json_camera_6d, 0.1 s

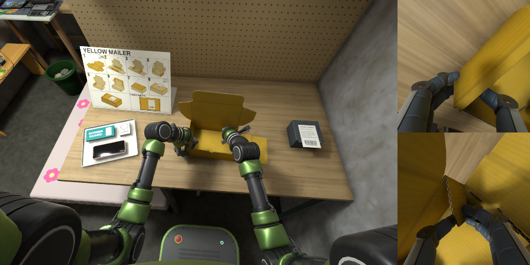R 141 24 915, 7 5 100, 57 82 -9, 0, tips 0 -8 145, 12 4 144, -12 9 147. L -49 81 884, 14 52 85, 87 -47 15, 9, tips 0 13 142, 12 -15 145, -12 -11 144. Base. Camera 829, 0 -52 -86
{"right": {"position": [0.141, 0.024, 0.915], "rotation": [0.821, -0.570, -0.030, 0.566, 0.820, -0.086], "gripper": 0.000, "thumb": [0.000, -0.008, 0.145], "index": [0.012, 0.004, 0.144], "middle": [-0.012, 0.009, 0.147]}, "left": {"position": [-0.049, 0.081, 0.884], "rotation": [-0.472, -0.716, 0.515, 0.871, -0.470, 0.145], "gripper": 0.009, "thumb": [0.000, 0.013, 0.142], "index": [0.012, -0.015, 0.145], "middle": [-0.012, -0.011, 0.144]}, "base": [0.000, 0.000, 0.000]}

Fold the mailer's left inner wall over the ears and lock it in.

{"right": {"position": [0.140, 0.028, 0.921], "rotation": [0.821, -0.570, -0.021, 0.567, 0.819, -0.087], "gripper": 0.000, "thumb": [0.000, 0.020, 0.127], "index": [0.012, -0.022, 0.128], "middle": [-0.012, 0.002, 0.145]}, "left": {"position": [-0.050, 0.079, 0.883], "rotation": [-0.439, -0.639, 0.631, 0.821, -0.571, -0.007], "gripper": 0.000, "thumb": [0.000, -0.006, 0.133], "index": [0.012, 0.003, 0.138], "middle": [-0.012, -0.001, 0.140]}, "base": [0.000, 0.000, 0.000]}
